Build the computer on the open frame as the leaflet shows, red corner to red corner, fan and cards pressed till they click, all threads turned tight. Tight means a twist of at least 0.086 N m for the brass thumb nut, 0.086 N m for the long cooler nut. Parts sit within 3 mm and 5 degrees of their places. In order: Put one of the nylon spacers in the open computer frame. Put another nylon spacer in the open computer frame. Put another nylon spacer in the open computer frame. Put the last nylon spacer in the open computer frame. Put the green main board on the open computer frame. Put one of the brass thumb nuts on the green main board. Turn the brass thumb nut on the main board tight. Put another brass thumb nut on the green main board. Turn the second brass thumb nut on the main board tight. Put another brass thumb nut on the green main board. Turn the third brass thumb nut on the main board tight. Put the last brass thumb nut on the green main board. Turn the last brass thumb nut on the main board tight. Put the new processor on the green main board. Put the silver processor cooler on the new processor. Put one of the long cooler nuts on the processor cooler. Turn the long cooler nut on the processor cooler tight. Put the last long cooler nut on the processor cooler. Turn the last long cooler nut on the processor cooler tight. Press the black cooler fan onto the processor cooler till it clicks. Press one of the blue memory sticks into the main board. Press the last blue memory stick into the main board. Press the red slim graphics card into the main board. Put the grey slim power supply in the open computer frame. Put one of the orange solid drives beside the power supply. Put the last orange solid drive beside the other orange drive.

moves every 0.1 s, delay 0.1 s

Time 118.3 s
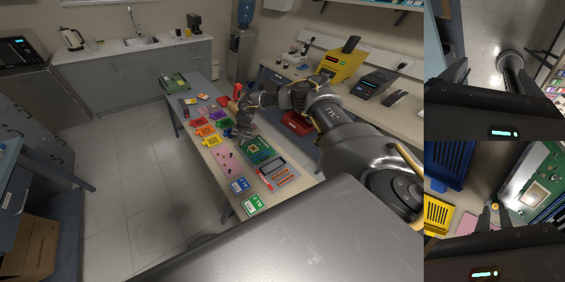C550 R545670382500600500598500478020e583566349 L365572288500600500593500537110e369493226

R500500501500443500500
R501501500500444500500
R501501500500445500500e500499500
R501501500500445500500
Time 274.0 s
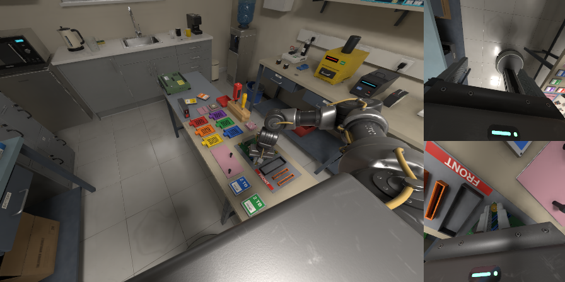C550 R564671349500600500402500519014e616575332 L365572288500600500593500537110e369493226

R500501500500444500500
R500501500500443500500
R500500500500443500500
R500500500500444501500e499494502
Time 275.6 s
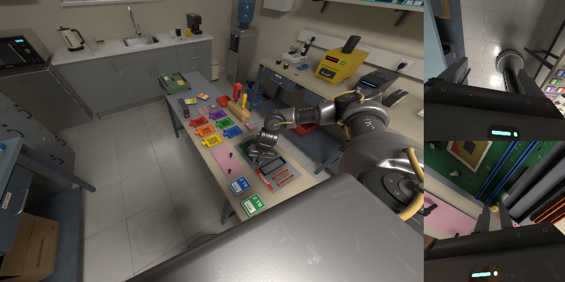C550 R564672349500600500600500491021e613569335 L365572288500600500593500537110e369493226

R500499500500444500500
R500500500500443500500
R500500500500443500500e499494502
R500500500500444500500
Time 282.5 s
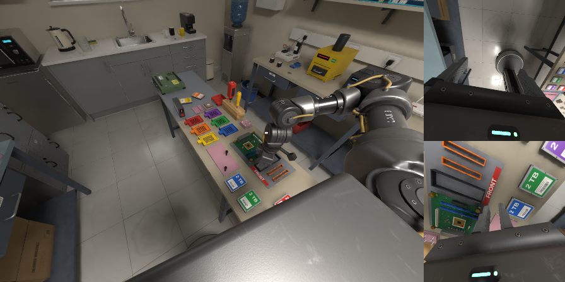C550 R562649333500600499459500409020e616557335 L366573288501600500593500537110e369493224

R503499497 B457502451
B451502444
R501499498 B446503437
L500500499 B440504431
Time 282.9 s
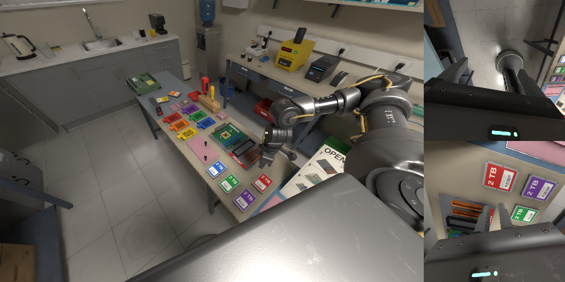C550 R562649333500600500459500409020e613558338 L365572288500600500593500537110e368493225

B436504427
B433505424
B431505422
L499500499 B429505420
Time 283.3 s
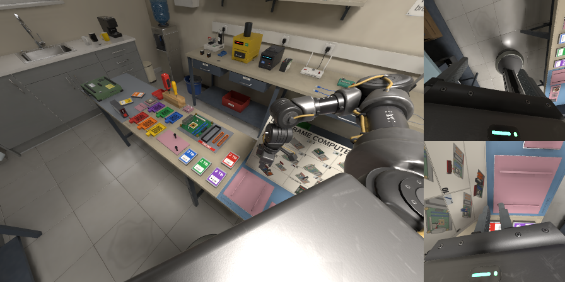C550 R562649333500600500459500409020e612558340 L366572289500600500593500537110e367493225

B429505420
B430506419
B430506420
B433505424
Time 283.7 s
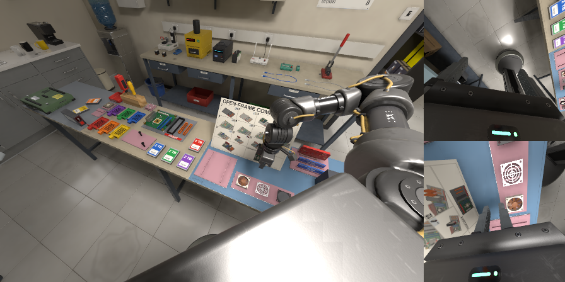C550 R562649333500600500459500409020e612558340 L366572289500600500593500537110e368493225

B438505432
B443504436
B447504440
B453503447
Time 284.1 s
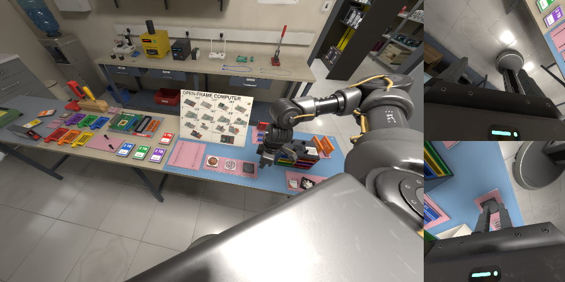C550 R562649333500600500459500409020e613558338 L366572289500600500593500537110e367493227

L498501500 B459503455
R499500501 B467502465
L498501501 B474502472
B483501482
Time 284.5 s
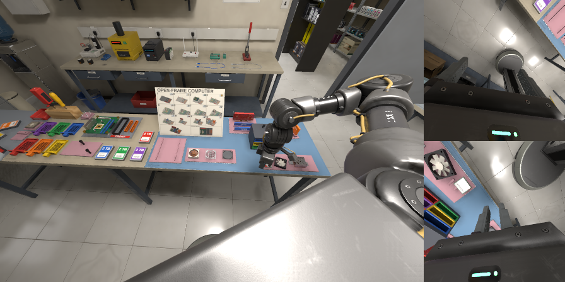C549 R561649333500600500459500409020e615558336 L365572289500600500593500537110e368493227

L496502502 B491501490
R497501502 L497502501
hold
hold
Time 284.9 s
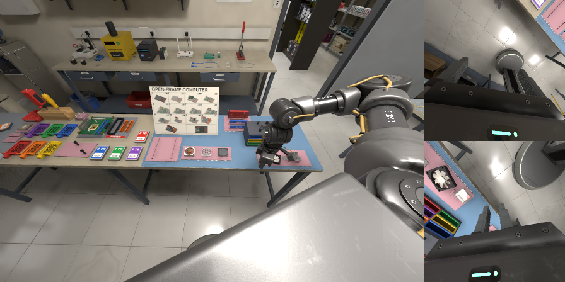C550 R562649333500600500459500409020e618558333 L365572288500600500593500537110e369493226

hold
hold
hold
hold
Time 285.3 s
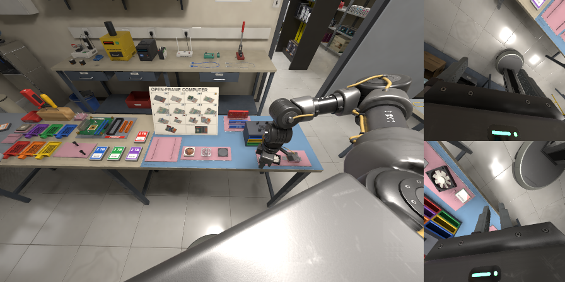C550 R561649333500600500459500409020e617558334 L365572288500600500593500537110e369493226

hold
R502502503501499500500 B500500500
R505504507502497499528
R510508514503494499500
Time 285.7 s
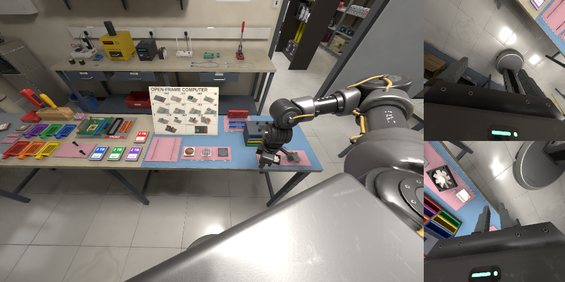C550 R562650334500600501460501408020e618558333 L366572288500600500593500537110e369493226

R514511520504491498500
R517515525505489497500
R517517528507487497500
R517520526506488497500
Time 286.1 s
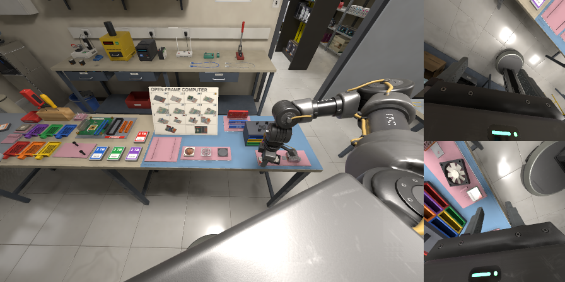C550 R568655343503600507474508404048e620560331 L365572288500600500593500537110e369493226

R516521524506489497500
R514522520505491498500
R511520515504493498500
R506515509
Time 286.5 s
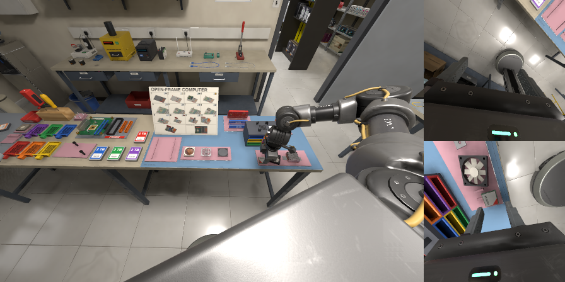C550 R575665353505599515489516402048e622564329 L365572288500600500593500537110e369493226

R502509505501498499500
R501504502
hold
hold
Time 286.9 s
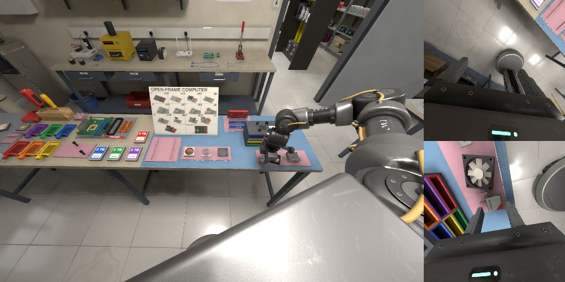C550 R576668355506598517492517402048e621566329 L365572288500600500593500537110e369493226

hold
hold
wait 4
R500502500
R500504501500499501500
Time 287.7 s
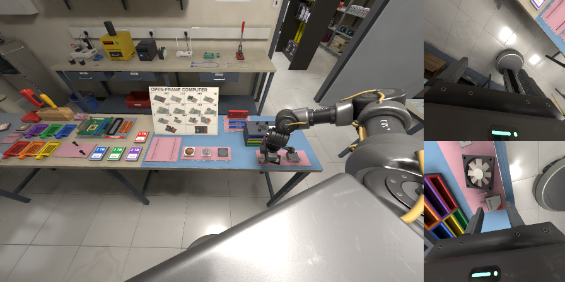C550 R576668355506598517492517402048e621566329 L365572288500600500593500537110e369493226

R499508502
R500511503499499502500
R500513503e497503502
R500512502499499501500
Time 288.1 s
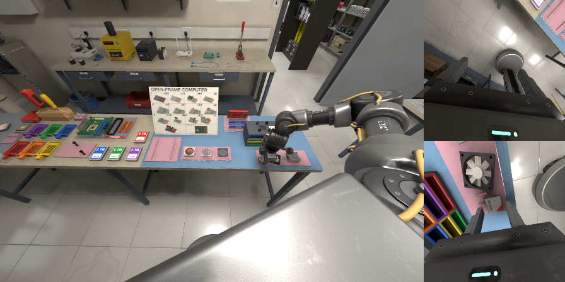C550 R576671356504599516493516402048e621567329 L365572288500600500593500537110e369493226

R499509502
R500506501
hold
hold
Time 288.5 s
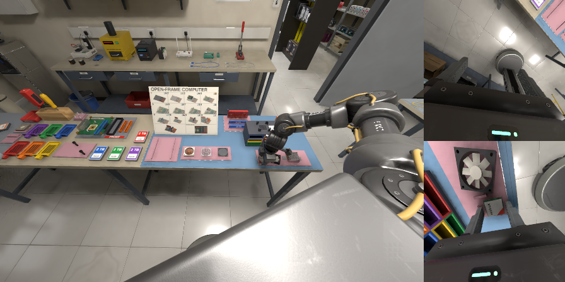C550 R576675356503599515494515401048e620568330 L365572288500600500593500537110e369493226

R500500499500500500484
hold
hold
hold
hold
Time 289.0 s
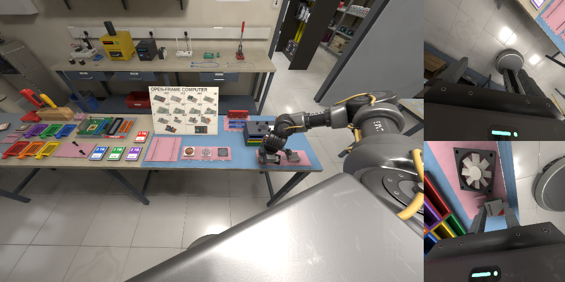C550 R576675356503599515494515401035e620568330 L365572288500600500593500537110e369493226

hold
R500500500500500500496
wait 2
R498482500500501500500
R496465500
R491461500499503501500
R485466499498506501500
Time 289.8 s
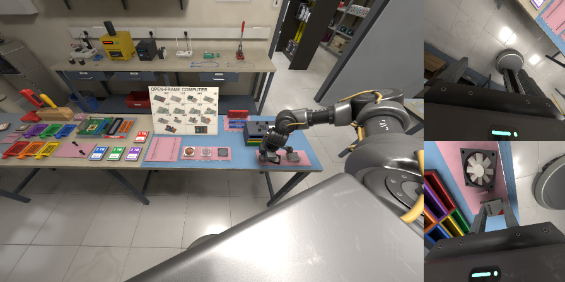C550 R575668356503599515493516401035e621565329 L365572288500600500593500537110e369493226

R476471500497509501500
R469475501496511502500
R462477501496514502500e472489521
R459479500496515502500e467489522
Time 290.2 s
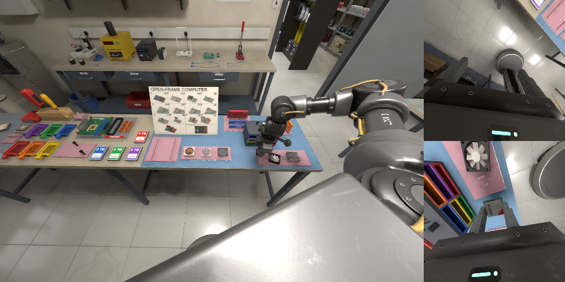C550 R565655356502599511481512403035e616560334 L365572288500600500593500537110e369493226

R457482499495515502500e462485523
R457484499495516502500e462483520
R460488499496515501500e464489518
R465493499496513501500e469491514
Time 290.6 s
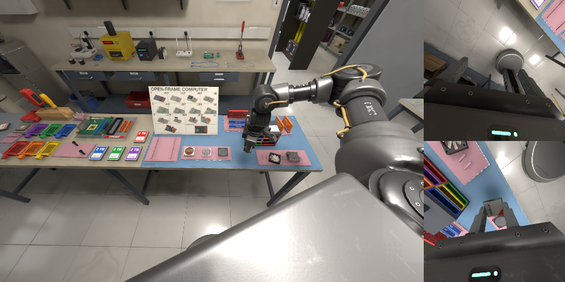C550 R548647357501600505459505409035e601554343 L365572288500600500593500537110e369493226

R476498500497509501500e477491509
R486499500498505501500e487492505
R495500499
R498499500
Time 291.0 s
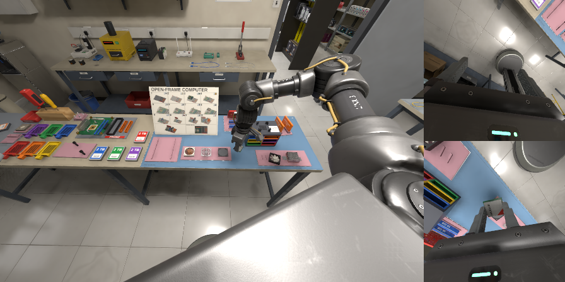C550 R537646356501600500446500416035e591551347 L366573288500600500593500537110e369493226

R500500500
hold
hold
B504500505
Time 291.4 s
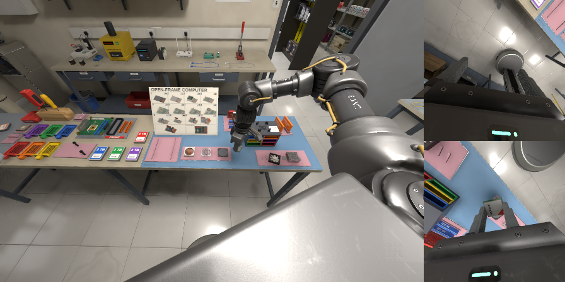C550 R536646356500600500446500416035e590551348 L365573288500600500593500537110e369493226

B512500514
B521500524
R497501502 L497502502 B530501533
R496501503 B538501541
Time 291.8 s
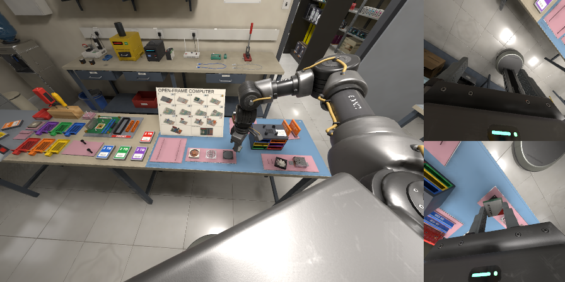C549 R536646357500600500446500416035e591551346 L365572288500600500593500537110e369493227

B546502550
L497501501 B551502557
R499500500 B557503566
B561504570
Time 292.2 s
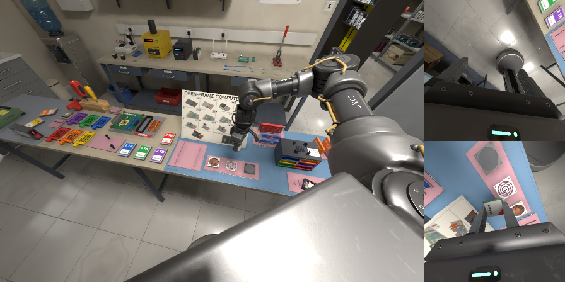C550 R536646356500600500446500416035e593551343 L365572288500600500593500537110e370493226

L498501499 B566505576
R497500501 B568505576
B569505577
B570505579
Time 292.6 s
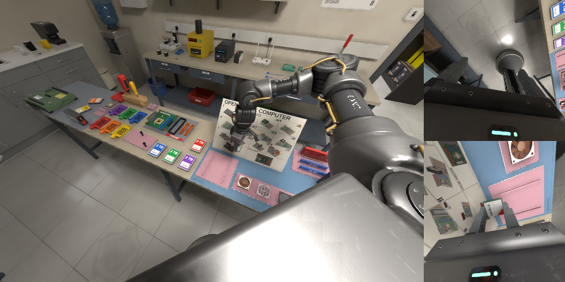C550 R536646356500600500446500416035e595551341 L365573287500600500593500537110e370493225

B570505579
B569505579
B565505575
B561505569
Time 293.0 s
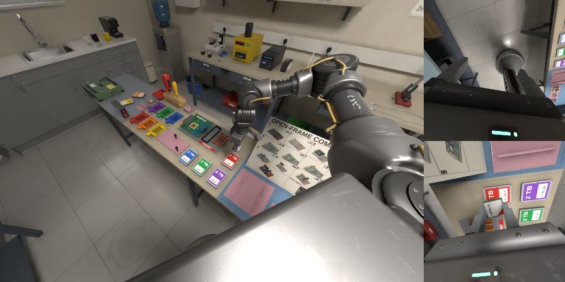C550 R535646356500600500446500416035e594551342 L365572287500600500593500537110e370493226

B557504564
B550503555
L502499498 B543503547
B536502540
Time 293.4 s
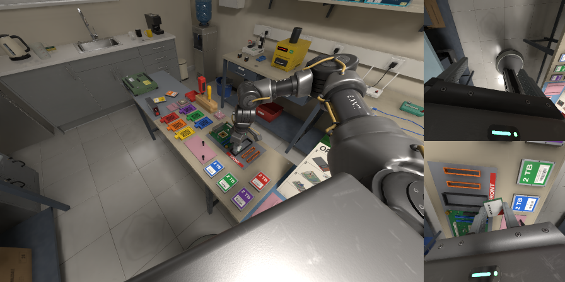C550 R536646356500600499446500416035e593551343 L365573287501600500593500537110e371493225

B528502531
R502499498 B520501521
B511501511
R503499498 L503498499
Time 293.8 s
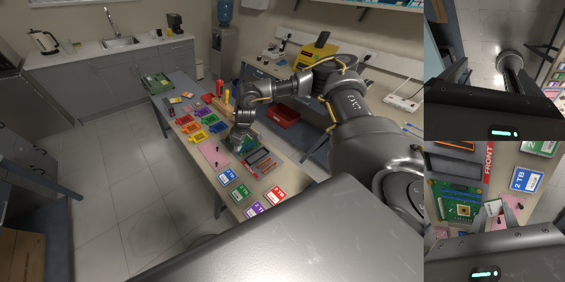C550 R536646356501600499446500416035e591551346 L365573288501600500593500537110e370493225

R503499498501501501500
hold
R500499499500500500500
hold
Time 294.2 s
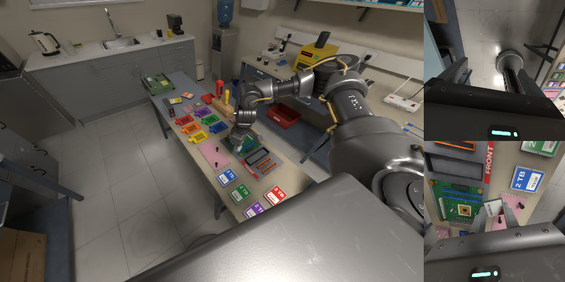C550 R536646357499600500445500416035e590551348 L365572288500600500593500537110e368493227

hold
hold
hold
hold
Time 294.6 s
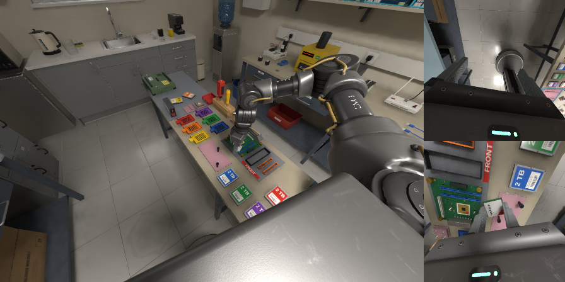C550 R536646356500600500445500416035e591551347 L366573288500600500593500537110e369493226

R502501504500501500500 B500500500
R502504510500503500500
R504508519500507500500
R507512528500510500500
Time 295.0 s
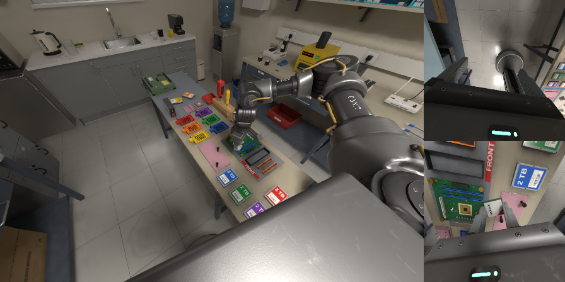C550 R537647359500600500443500418035e590552348 L365573288500600500593500537110e369493226

R511515535500512500500
R512517538501513500500
R511519538501514500500
R509519536501513500500
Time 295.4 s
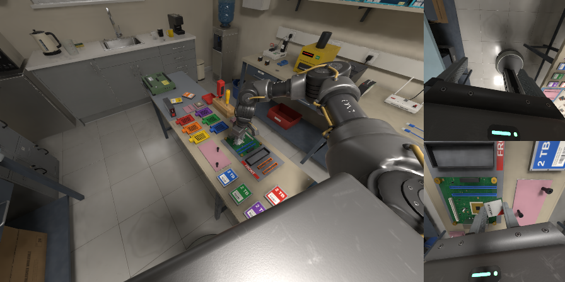C550 R541654374500600500429500430035e589556348 L365573288500600500593500537110e369493226

R508522532501511500500
R507524527501509500500
R506524520501507500500
R505523513500505500500e486514502
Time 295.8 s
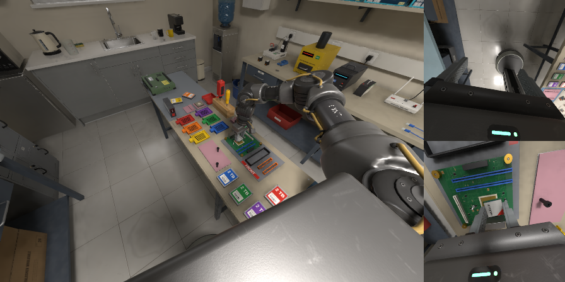C550 R545664387500600500419500442035e583563349 L365573288500600500593500537110e369493226

R502517507e489509501
R500510503
R500505500
hold
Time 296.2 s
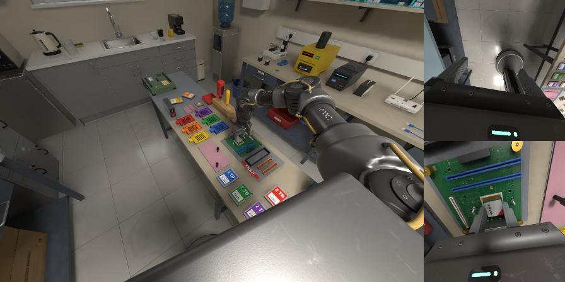C550 R546671390500600500417500444035e578568350 L365573288500600500593500537110e369493226

hold
hold
hold
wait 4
R501500500499501499500
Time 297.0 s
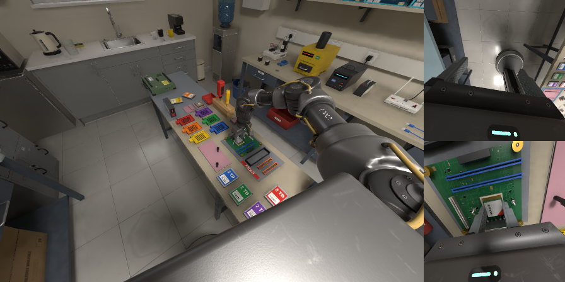C550 R546671390500600500417500444035e579568350 L365573288500600500593500537110e369493226

R503500500498502498500
R503500499498502498500
R501499499
R500500499499500500500
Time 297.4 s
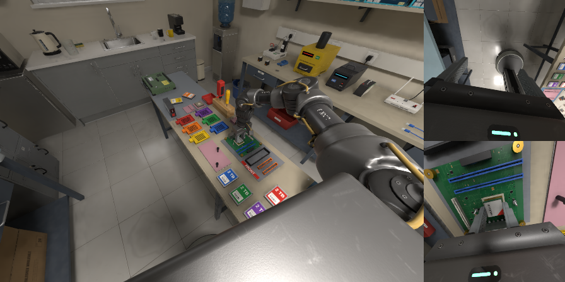C550 R547671390502600498416500446035e577568350 L365573288500600500593500537110e369493226

R500503500
R500505500
R500505500
R500505500
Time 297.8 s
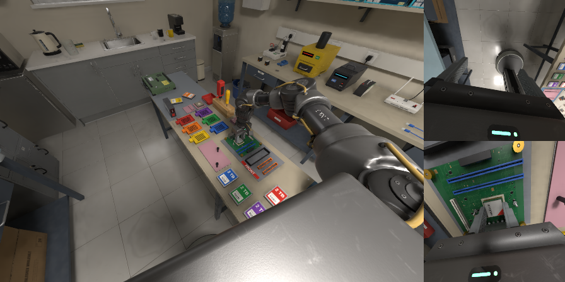C550 R546672390502600497416500446035e576569350 L365573288500600500593500537110e369493226

R500505500
R500504499
hold
hold
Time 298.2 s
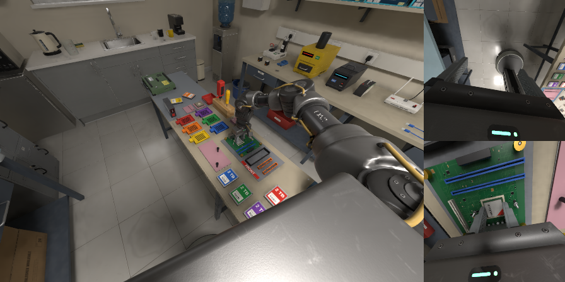C550 R546673390502600497416500446035e575570350 L365573288500600500593500537110e369493226

hold
R500501500500500500510
R500497499500500500508
R501481499
R501464498499499500500
R500458494500497500500
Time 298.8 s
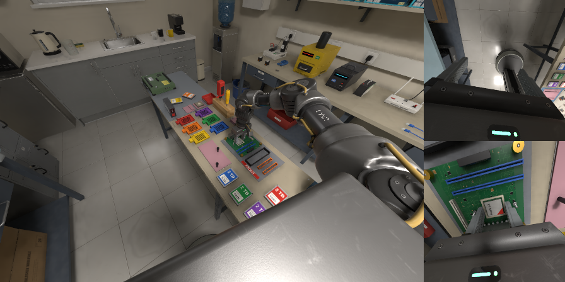C550 R547670389502600498416500446043e577568350 L365573288500600500593500537110e369493226

R500462487500496500500e517473500
R501467479500494500500
R501471472500491501500
R501473465500488501500
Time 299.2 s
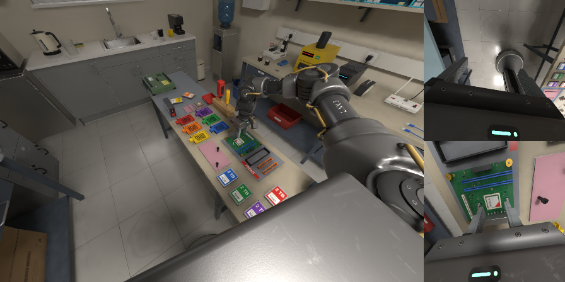C550 R547654385502600498419500441043e585557349 L365573288500600500593500537110e369493226

R501476461500487501500
R501479457500486501500
R500482457500486501500e518487492
R500487460500487500500
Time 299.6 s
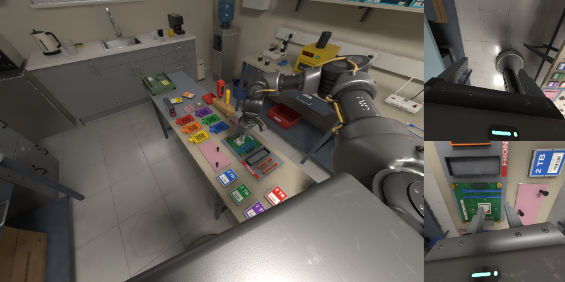C550 R547643368501600499432500427043e597551345 L365572288500600500593500537110e369493226

R501493465500488500500
R501498475500491501500
R500499485500495501500
R500500493499498500500
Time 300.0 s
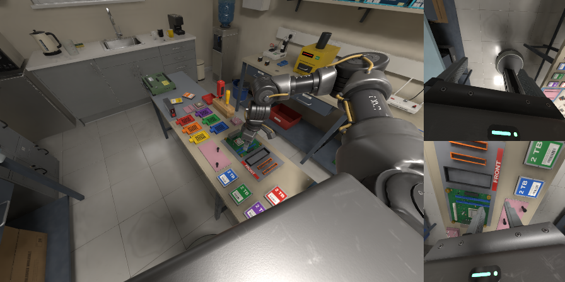C550 R547640354500600501445501416043e602549343 L366573288500600500593500537110e369493226

hold
hold
hold
B496500495
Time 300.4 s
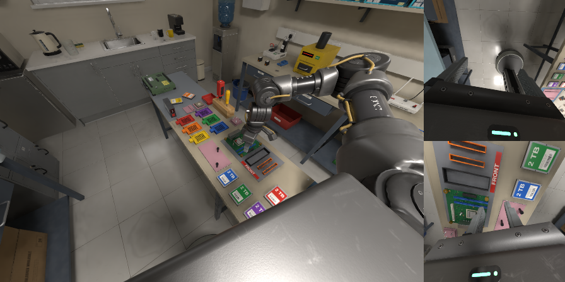C550 R547640352500600500447500415043e602549343 L365573288500600500593500537110e369493226

B489500487
B480500477
R503499497 B472501469
L504497497 B464501460
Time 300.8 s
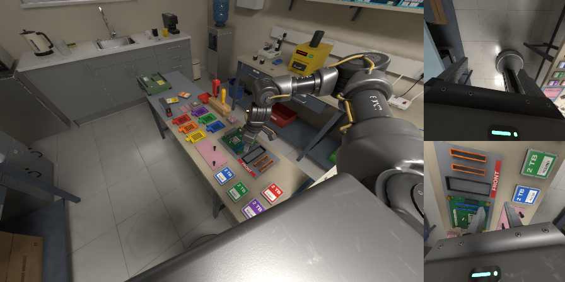C550 R547640352500600499447500415043e603549341 L366574288501600500593500537110e370493225

B458502453
R501499498 B452502446
B446503438
R501499499 L500500499 B441503432
